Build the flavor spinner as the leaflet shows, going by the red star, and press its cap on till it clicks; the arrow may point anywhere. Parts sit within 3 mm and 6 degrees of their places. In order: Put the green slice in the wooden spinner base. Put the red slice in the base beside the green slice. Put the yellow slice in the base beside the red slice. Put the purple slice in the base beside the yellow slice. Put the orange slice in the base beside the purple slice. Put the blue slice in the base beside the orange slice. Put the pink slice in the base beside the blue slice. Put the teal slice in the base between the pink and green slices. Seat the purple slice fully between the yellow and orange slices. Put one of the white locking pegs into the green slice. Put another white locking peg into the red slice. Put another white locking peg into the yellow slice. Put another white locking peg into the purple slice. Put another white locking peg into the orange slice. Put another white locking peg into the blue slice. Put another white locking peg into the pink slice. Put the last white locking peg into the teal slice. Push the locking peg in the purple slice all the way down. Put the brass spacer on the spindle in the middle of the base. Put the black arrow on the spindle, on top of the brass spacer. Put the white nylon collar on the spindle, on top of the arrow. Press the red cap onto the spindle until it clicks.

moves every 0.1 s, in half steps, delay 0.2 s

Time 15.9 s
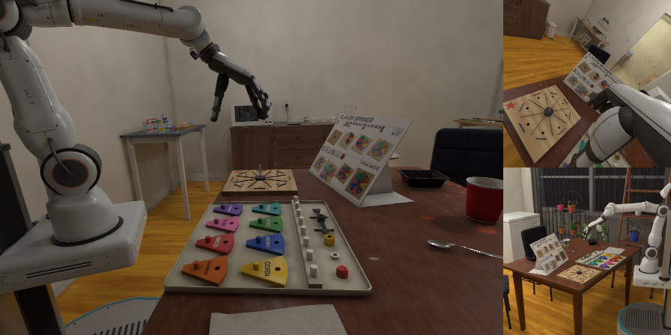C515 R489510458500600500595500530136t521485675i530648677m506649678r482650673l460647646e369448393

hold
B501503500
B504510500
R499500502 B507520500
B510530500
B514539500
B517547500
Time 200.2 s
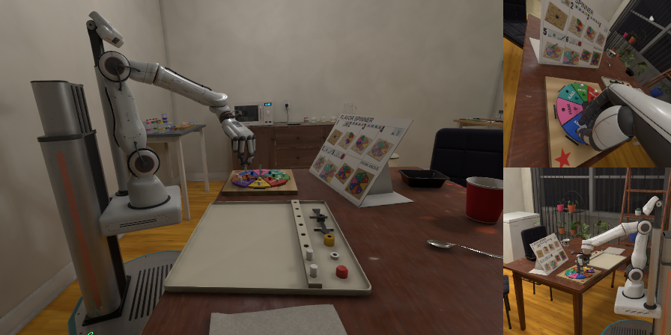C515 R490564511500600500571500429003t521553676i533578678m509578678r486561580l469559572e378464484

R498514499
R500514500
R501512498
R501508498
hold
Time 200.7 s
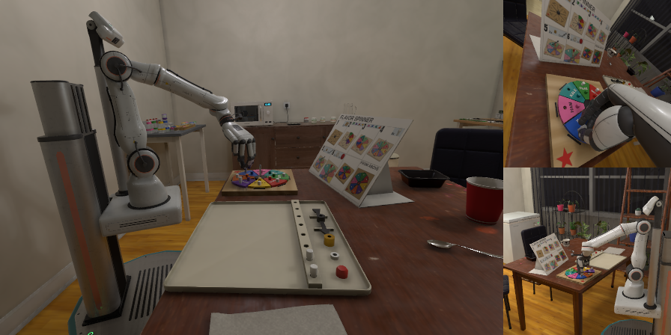C515 R490568511500600500571500429003t521553676i533578678m509578678r486561580l469559572e380464485

hold
hold
R498504499
R499510497
R499512497
R501510498
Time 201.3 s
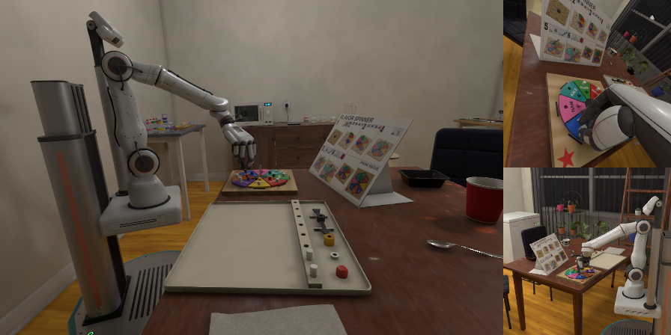C515 R490570511500600500571500429003t521553676i533578678m509578678r486561580l469559572e380464485

R500506500
hold
hold
hold
R499498497t499503500m500497499
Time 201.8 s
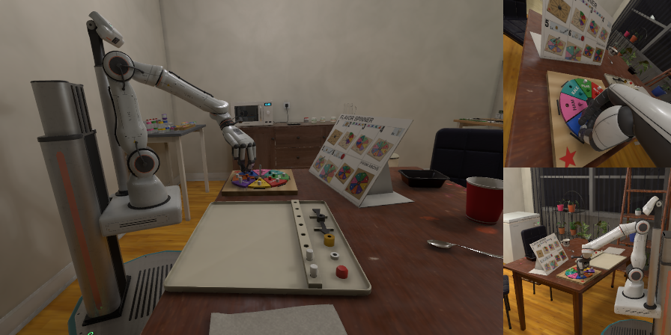C515 R490571511500600500571500429003t521553676i533578678m509578678r486561580l469559572e381464486

R499496497t500501500i500499500m500499500
Rt500499500i500501500m500501500
R500496500t500499499i500502500m500502499
R500488500t500498500i500503500m500503500
R500476496t500497500i500503500m500503500
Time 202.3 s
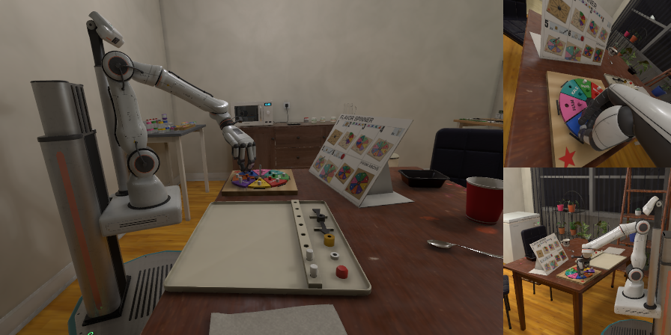C515 R490571511500600500571500429006t521552677i534579678m509579678r486561580l469559572e381464485

R504462477500502500500t500492500i500509500m500510500r500499502l501498504
R509454452t500491500i500510500m500510500r500497509l500498504
R517458422500504500500r500499507l501497508
R522468397500508500500i500503500r500499504l500499505
R525478383500508500500r500500503l501500505
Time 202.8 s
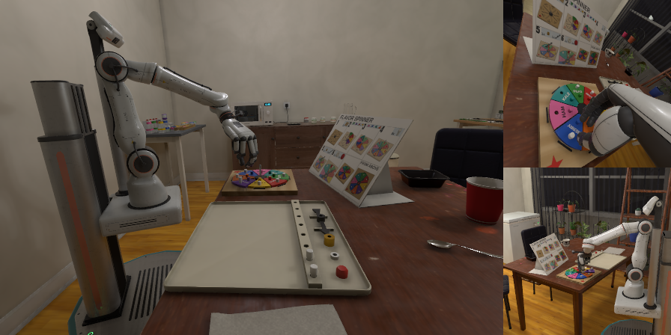C515 R493560498500600501569500428027t521542677i534591678m509591678r486559587l469556579e375464484

R524486380498508499500l501500502
R524490380497510498500r500500503l501500502
R524494380497510498500r500500503l500500502
R526498381496508500500r500500503l500500502
R527498380497508498500
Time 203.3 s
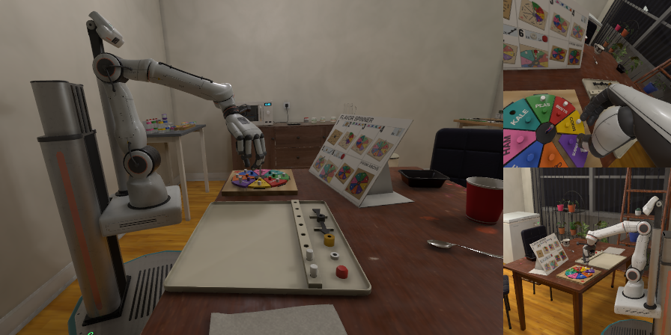C515 R499557469499600502564502423028t521541677i534591678m509591678r486558591l470556582e375464489

R524500380497510498500r500499502l501499501
R523500382497510498500l501499501
R525502383497508498500
R526504381496508500500
R526506381496508500500
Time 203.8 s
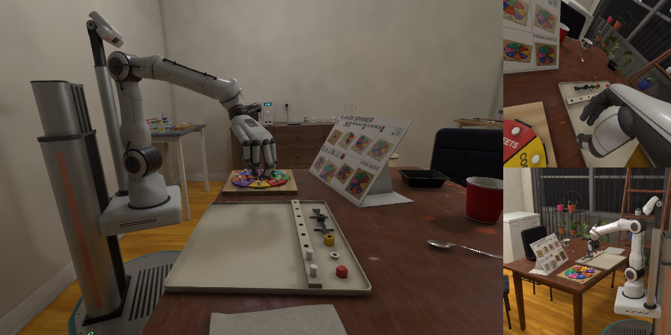C515 R507557436500600502558502418028t521541677i534591678m509591678r486557594l470555585e389463488

R526506381497508498500
R526506381497510498500
R525508383497510498500
R527508384497508498500
R527510384495508497500
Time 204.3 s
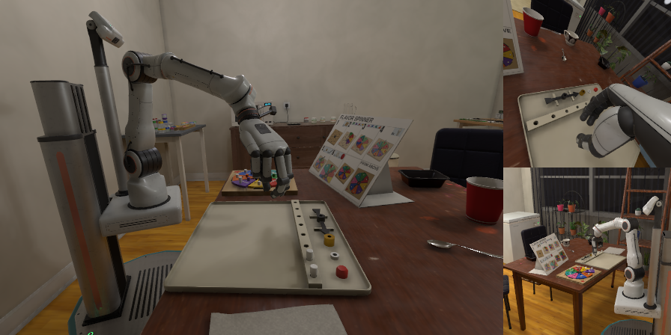C515 R514559403499600502551502414028t521541677i534591678m509591678r486557594l470555585e407466478

R525512383497508498500
R525512388497508498500
R524512397497508498500
R520512412497508498500
R517512427
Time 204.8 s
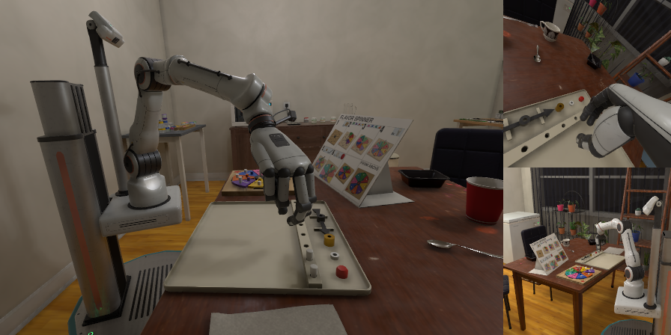C515 R522562369499600502544502410028t521541677i534591678m509591678r486557594l470555585e423476461

R513512445497504498500
R508510466
R506510481497502498500
hold
hold
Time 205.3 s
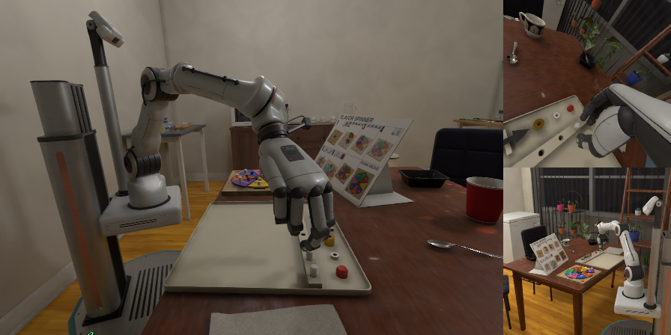C515 R524565357500600501542501409028t521541677i534591678m509591678r486557594l470555585e429483452

hold
hold
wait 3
R498496503
hold
hold
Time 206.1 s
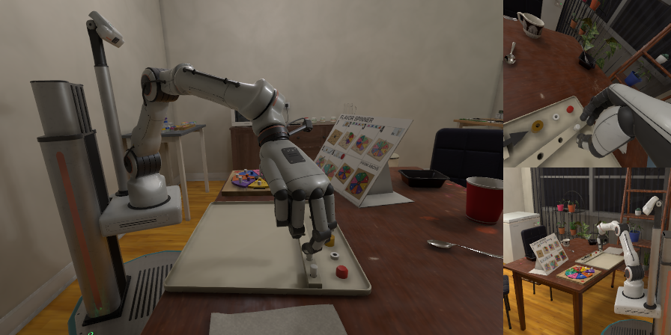C515 R524565357500600500542500409028t521541677i534591678m509591678r486557594l470555585e429483453

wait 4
R506504501
R512512502
R511520501
R506522501
R502520501
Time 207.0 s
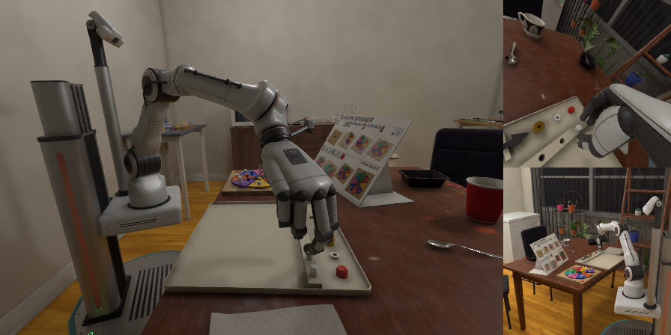C515 R526567358500600500542500409028t521541677i534591678m509591678r486557594l470555585e431484452

R500514500
hold
R499500502
hold
hold
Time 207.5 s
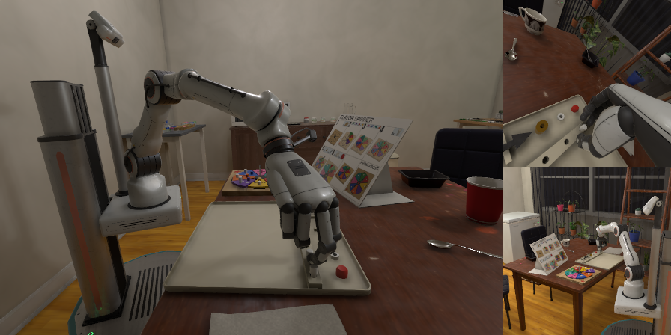C515 R527572357500600500542500409028t521541677i534591678m509591678r486557594l470555585e431485451

Rt501503500i500498500m500497500
Rt501505500i500495500m500494500
Rt500505500
Rt500505500i500495500m500494500
Rt500504500i500495500m500494500
Rt500504500i500495500m500494500
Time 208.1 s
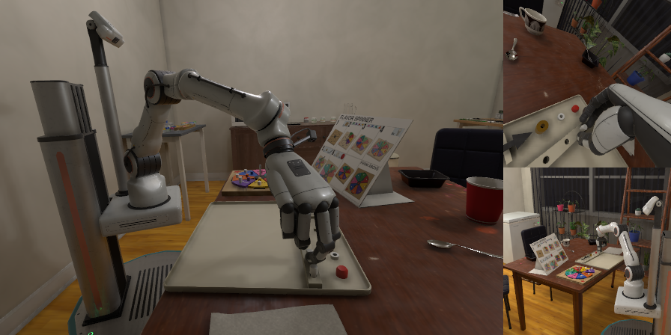C515 R527572357500600500542500409015t521548677i534585678m509584678r486557594l470555585e431485451

Rt500504500i500495500m500494500
Rt500504500i500495500m500494500
Rt500505500i500495500m500499499
Rt500500499i500494500
Rt500503499i500499499m499496498
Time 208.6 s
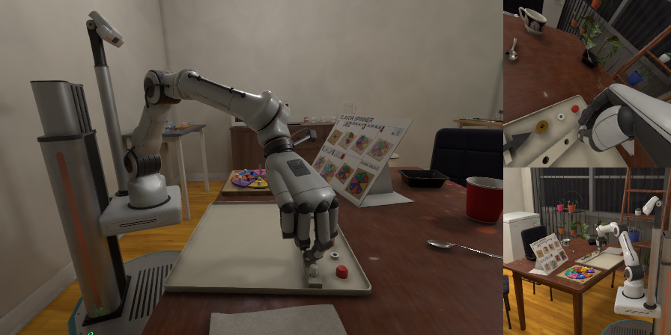C515 R527571357500600500542500409005t522551677i534578678m509579679r486557594l470555585e431485451

Rt500506498i499498499m499493498r500500498l500501498
R499496502t500509498m499493498r500500496l501500496
R499484502i499498499r500500496l501501496
R498472503r500500496l501501496
R497460510500498500500t500507498m500494498r500500496l501501496
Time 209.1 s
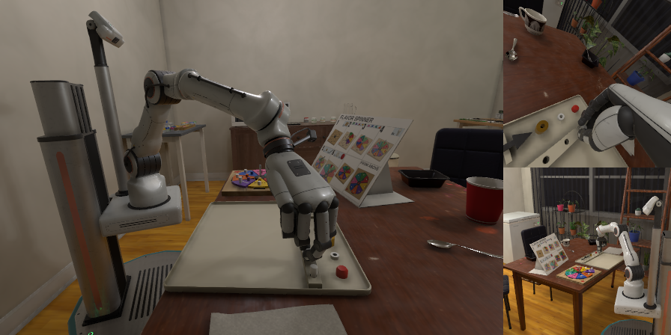C515 R527571357500600500542500409003t522553677i533577678m508578679r486557590l470556581e431485451

R495454520500496500500r500500496
R492454551500492500500r500501496l500501497
R488458581500486500500t499507498r500501496l500501497
R486460605500482500500
R485466616502480501500t499508497i499497499m500494497r499501497l500501497
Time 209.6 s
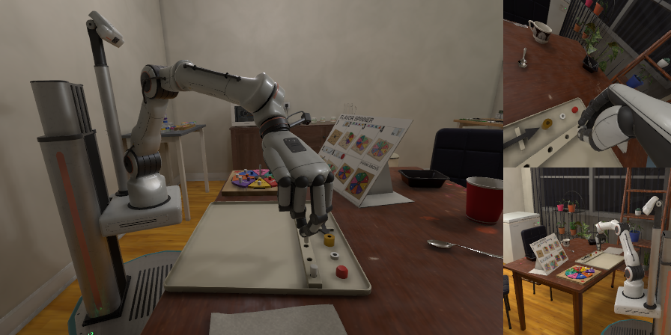C515 R525558371501600499549499413003t522553677i533577678m509578679r487558583l470558575e425478459

R483472622502478501500t499509497m500493497r499501497
R485474623502478501500t499510497r499502498
R483476626503478502500r500502498l500501499
R483478626503476502500
R484482625503476502500r500502499
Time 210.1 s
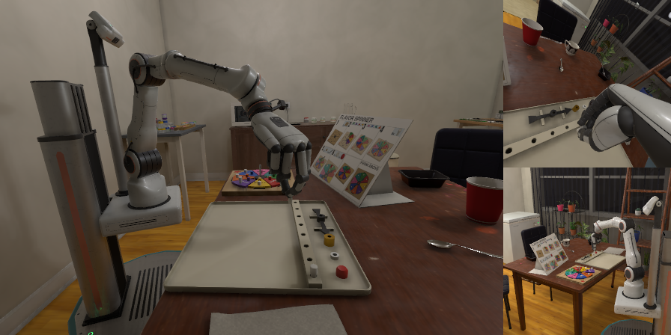C515 R521551404501600499566499425002t522553676i533577678m509578679r486560580l469559573e409467476

R485484623503478502500
R484486625503478502500
R484488625504478500500
R485490627504478500500
R485490627503478502500
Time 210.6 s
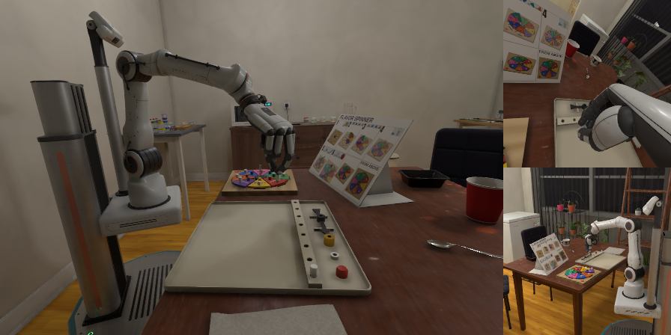C515 R517547438501600499580499440002t522553676i533577678m509578679r486561580l469560572e393464487

R485494623503478502500
R484498625503476502500
R484500625503476502500
R485500623504478500500
R485506623504478500500
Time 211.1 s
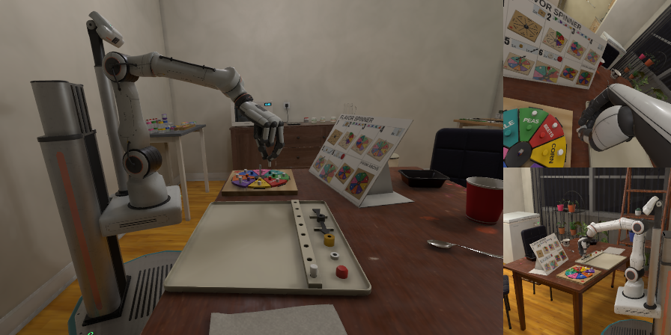C515 R513546469500600498590499456002t522553676i533577678m509578679r486561580l469560572e380464490

R484512625503478502500
R486518621503478502500
R487526619503478502500t498509497m499492496
R489534604504480500500
R490542586504484500500
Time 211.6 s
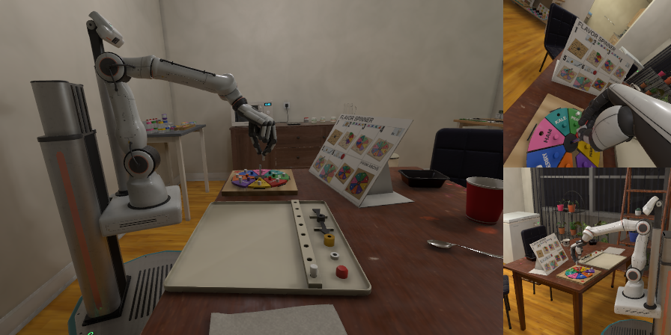C515 R509550502500600498597499475002t522553676i533577678m509578679r486561580l469560572e377464487

R493548561504488500500
R496546535
R497538517503498502500
R499524506502498501500t498508498i500498499m500493497
R499512502t498506498m500494497
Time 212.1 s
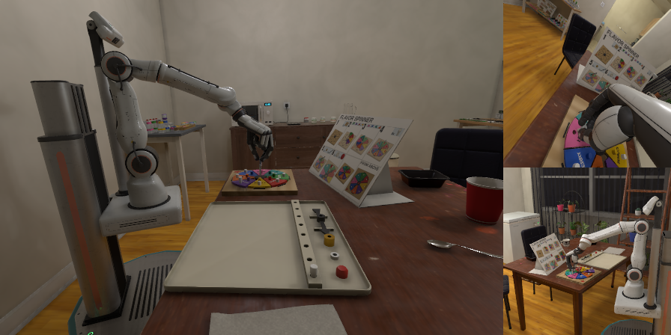C515 R508562517500600499599500484002t522553676i533577678m509578679r486561580l469560572e381464487

hold
Ri500499500
hold
hold
hold
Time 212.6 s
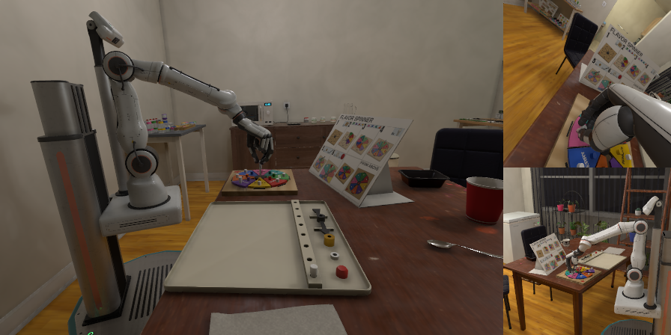C515 R507563518500600500599500485003t521552676i534576678m509578679r486561580l469560572e382464487

R501500498
R502500497
hold
hold
hold
hold
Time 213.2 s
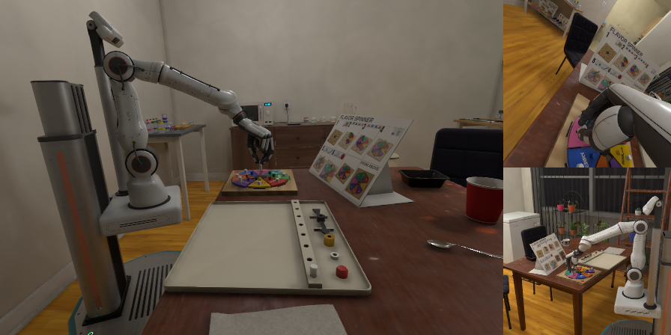C515 R508564517500600500599500485003t521552676i534576678m509578679r486561580l469560572e382464487

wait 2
R499506497
R500512496
R502514497
R501512498
R498514499
R498514499
hold
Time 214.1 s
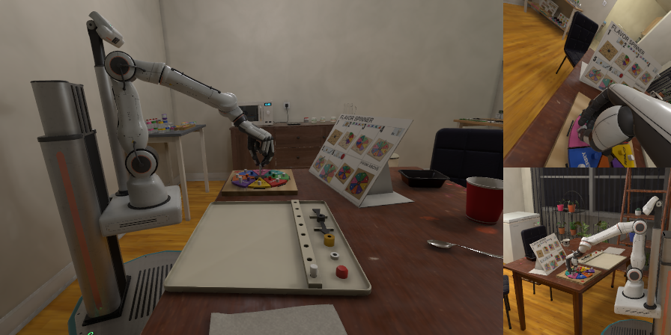C515 R508567517500600500599500485003t521552676i534576678m509578679r486561580l469560572e383463488

hold
hold
R502504497
R503510495
R502512497
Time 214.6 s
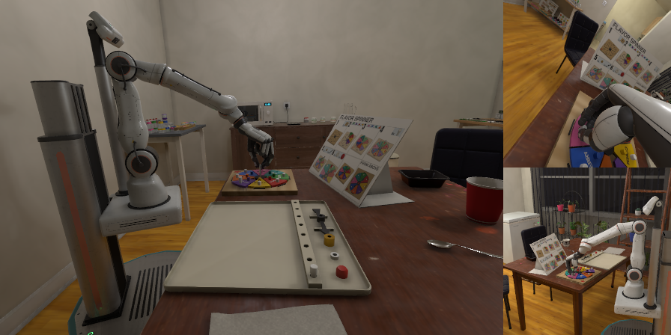C515 R508569517500600500599500485003t521552676i534576678m509578679r486561580l469560572e384463488

R501510498
hold
R498502499
Rt498508498i499499499
Rt498509497i499498499m500493496
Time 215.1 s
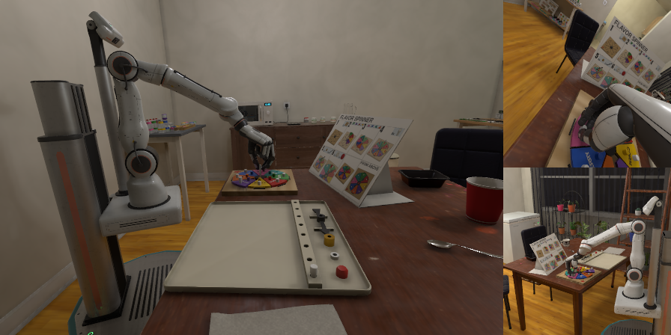C515 R508571516500600500599500485003t521552676i534576678m509578679r486561580l469560572e385463488

Rt499507498m500494497
Rt500502499i500499500m500498499
R501498498t500499500i500501500m499500500
Rt500499500m500501500
R499496497t500498500i500502500m500502500
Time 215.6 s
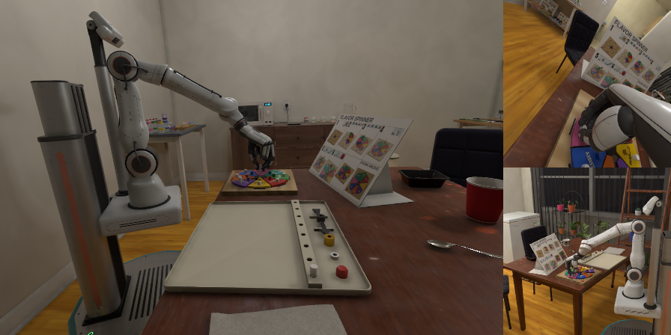C515 R508571516500600500599500485005t521551676i533577677m509578679r486561580l469560572e385463488

R498486499t500498500i500503500m500503500
R499474497t500494500i500508500m500508500r500499502l500499502
R501454482500502500500t500490500i500513500m500512499r500500505l500500504
R502440460500506500500t500493500r500498505l500498505
R504444429500512500500t500497500i500506501r500497509l501497508
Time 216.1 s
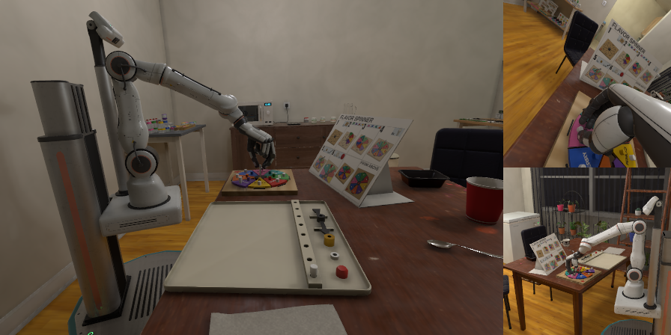C515 R509563513500600500599500483024t521543676i533588677m509589678r486560583l469559575e382464488

R509456399500518500500m500501500
R509470383500520500500r500499507l501499505
R510476377500522500500r500500503
R510486377497522501500r500500503l501500502
R510492377497522501500
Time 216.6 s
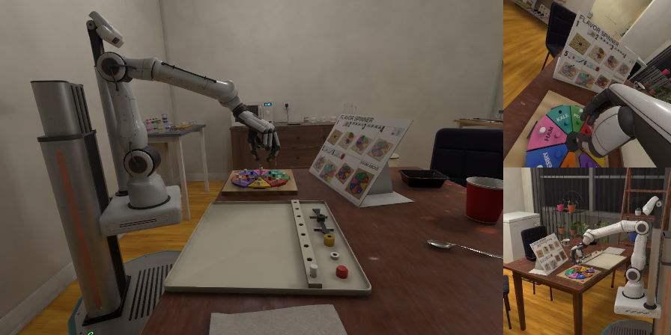C515 R511554484500600501594500466028t521542676i533591678m509591678r486557593l470556583e377464489

R510494377497522501500
R510498377497522501500
R511500375496522500500
R510502377496522500500
R509504379496522500500
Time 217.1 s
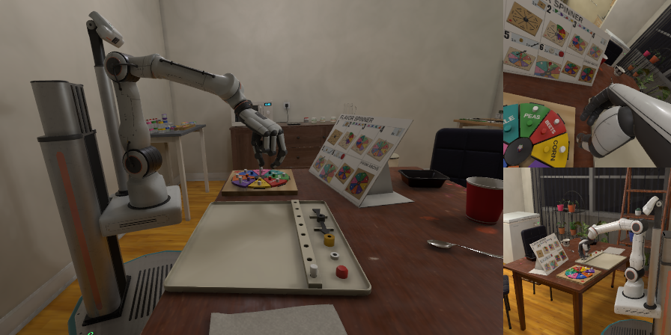C515 R514553454500600502586501450028t521542676i533591678m509591678r486557594l470556584e385463489

R509506376496522500500
R510508374497522498500
R511508375497522498500
R511510375496524500500
R510510377496522500500
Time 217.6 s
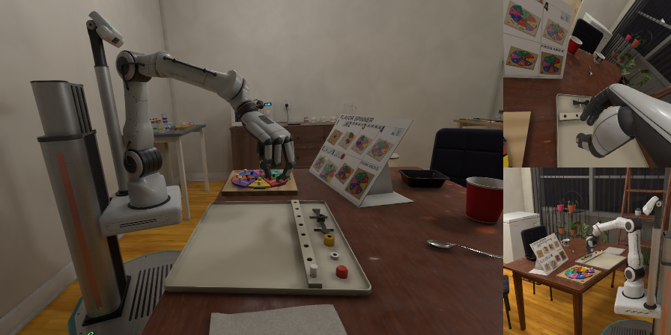C515 R517554416500600502573501432028t521542676i533591678m509591678r486557594l470556584e399464483

R510512377496522500500
R510514377496522500500
R510514377497522498500
R510514377497522498500
R510516377496522500500
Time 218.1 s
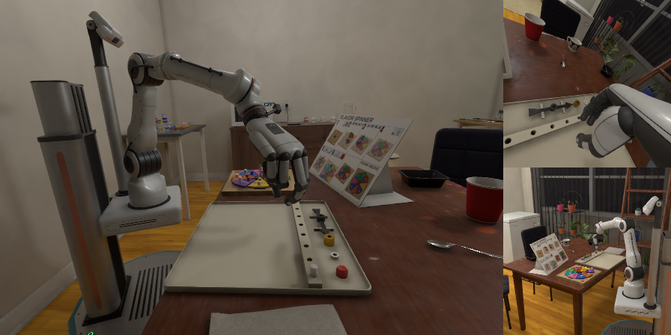C515 R520558383500600502558501418028t521542676i533591678m509591678r486557594l470556584e415470469

R512518382496522500500
R510518393497520498500
R508518405497518498500
R506516425496514500500
R507514444496510500500
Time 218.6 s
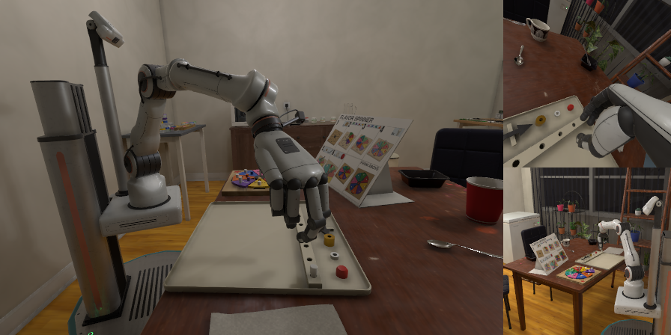C515 R522562355500600502543502410028t521542676i533591678m509591678r486557594l470556584e428483451

R506512462497508498500
R501510478
R500504491
hold
R501500503
